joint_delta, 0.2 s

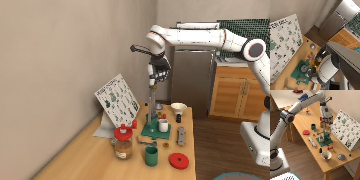R joints -17 34 53 -72 122 63, 704 91 265, 4 12 -99, 1 -99 -12, 21, tips 24 37 155, 24 95 156, 9 64 89, -14 61 79, -32 59 72. Torso joints 424. Base. Camera 545 945 568, 28 -90 -34, -96 -29 -1

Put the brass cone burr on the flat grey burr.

R497466573544415583485t502513494i502490496m500499501r500500500l500500500 B500500500
